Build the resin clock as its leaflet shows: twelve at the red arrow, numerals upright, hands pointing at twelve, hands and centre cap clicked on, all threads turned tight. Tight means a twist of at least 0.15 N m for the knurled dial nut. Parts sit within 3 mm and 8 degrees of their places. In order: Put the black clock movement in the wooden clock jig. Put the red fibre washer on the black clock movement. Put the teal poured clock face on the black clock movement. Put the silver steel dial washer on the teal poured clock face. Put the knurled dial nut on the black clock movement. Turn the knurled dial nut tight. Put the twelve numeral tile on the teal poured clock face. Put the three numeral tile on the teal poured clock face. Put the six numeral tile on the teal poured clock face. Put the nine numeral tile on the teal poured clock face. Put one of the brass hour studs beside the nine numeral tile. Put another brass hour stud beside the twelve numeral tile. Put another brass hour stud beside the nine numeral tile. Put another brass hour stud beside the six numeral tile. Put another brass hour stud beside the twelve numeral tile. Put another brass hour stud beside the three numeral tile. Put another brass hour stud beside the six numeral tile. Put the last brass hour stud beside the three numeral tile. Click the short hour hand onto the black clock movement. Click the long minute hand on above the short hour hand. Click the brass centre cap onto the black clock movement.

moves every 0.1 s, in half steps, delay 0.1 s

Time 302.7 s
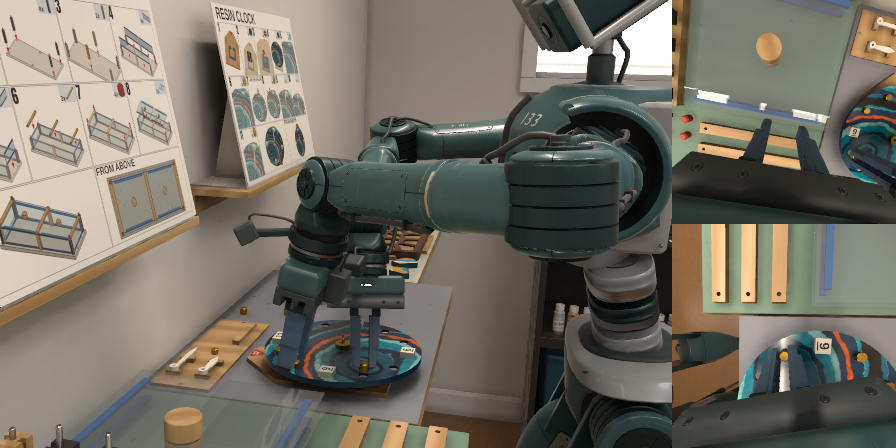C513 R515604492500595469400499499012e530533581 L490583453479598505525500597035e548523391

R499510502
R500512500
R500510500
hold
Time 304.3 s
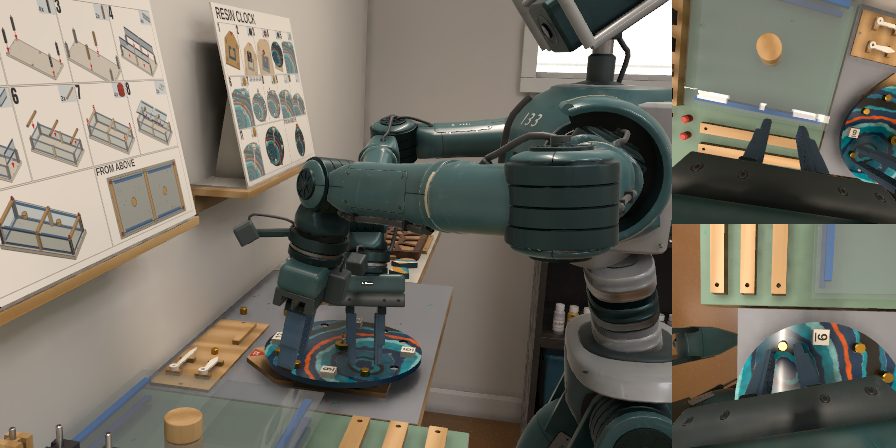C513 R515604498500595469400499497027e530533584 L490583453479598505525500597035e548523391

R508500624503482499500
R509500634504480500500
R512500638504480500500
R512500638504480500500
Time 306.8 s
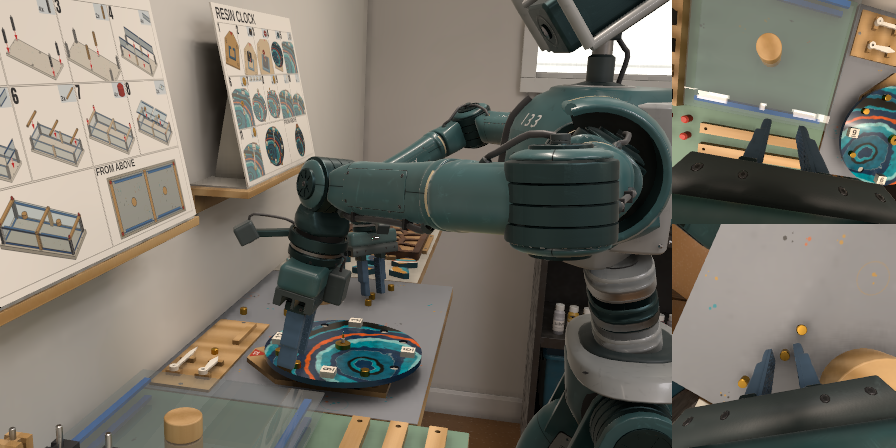C513 R524614604510598483415499447027e579530646 L490583453479598505525500597035e548522391

hold
R500500500500500500473
hold
hold
hold
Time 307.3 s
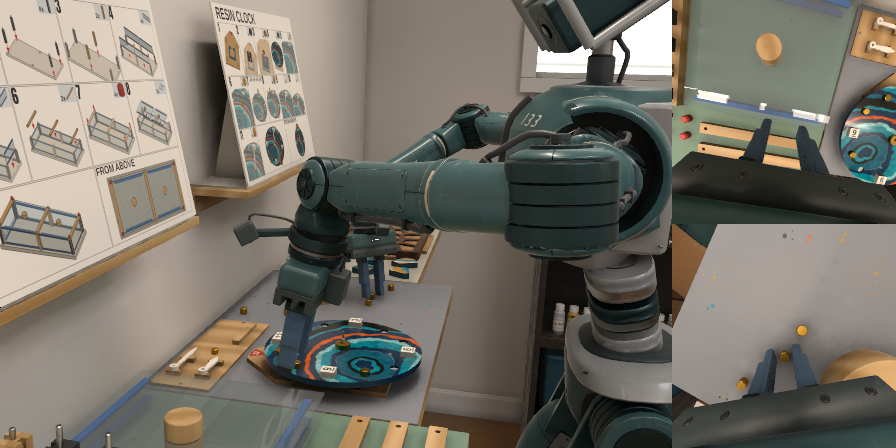C513 R524615604510598483415499447018e579530646 L490583453479598505525500597035e548522391

hold
hold
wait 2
R500486500
R500468496
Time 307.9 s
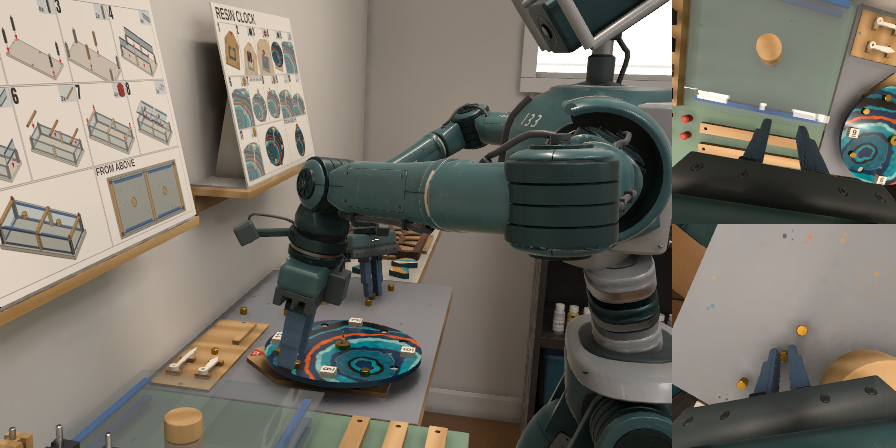C513 R524614604510598483415500447013e579530646 L490583453479598505525500597035e548522391

R502446479
R502434454
R503452417
R504478384e438484472
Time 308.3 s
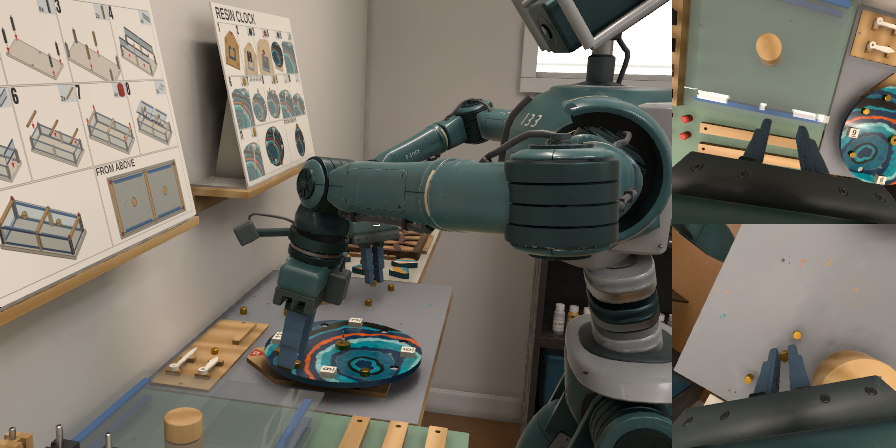C513 R524603597509598483415499448013e577526645 L490583453479598505525500597035e548522392

R506496367 Le500504500
R505500364500500500500
R507502365
R506498367e413500428
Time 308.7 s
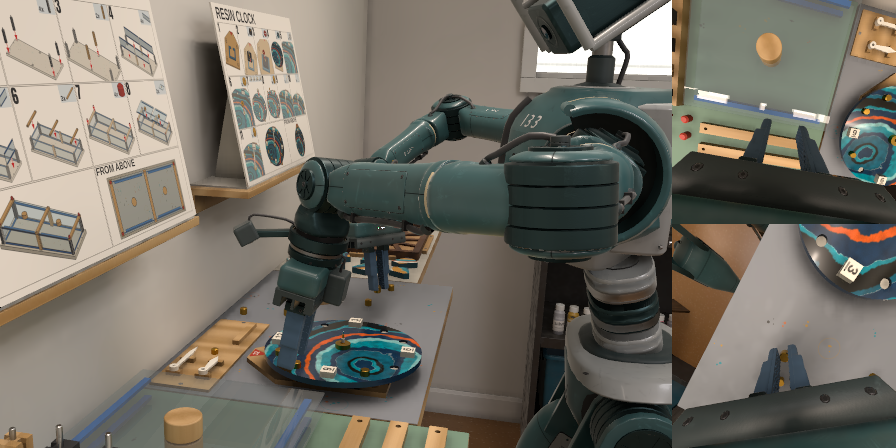C513 R525602573510598484415500447013e564525638 L490583453479598505525500597035e548523391

R507500365e413502414
R504500366e416504403
R504502366e425508398 Le500500500
R503500368e436508395
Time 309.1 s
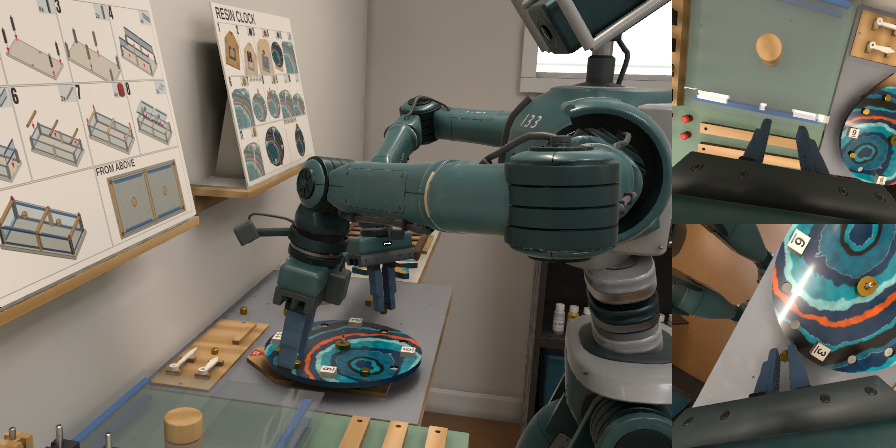C513 R526602540510598484415500447013e541526615 L490583453479598505525500597035e548522392

R506502367e445512386
R505498368
R507500378
R504502397
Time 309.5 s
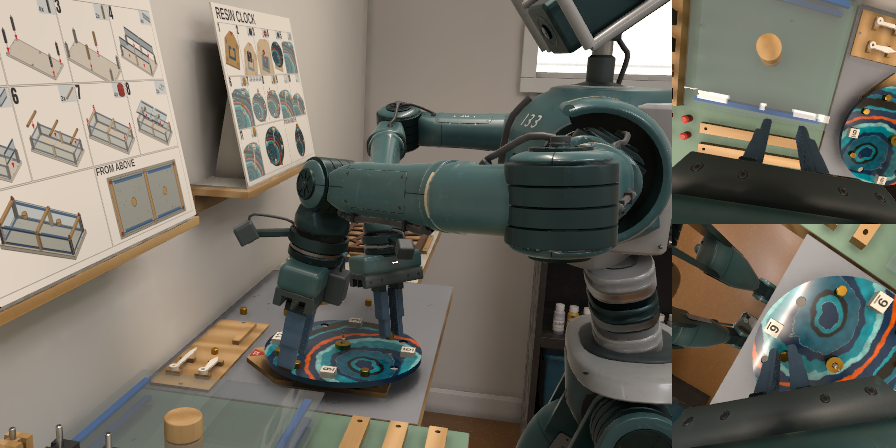C513 R527602515510598484415500447013e533528596 L490583453479598505525501597035e548523391

R501510431
R499516466
R498514490
hold
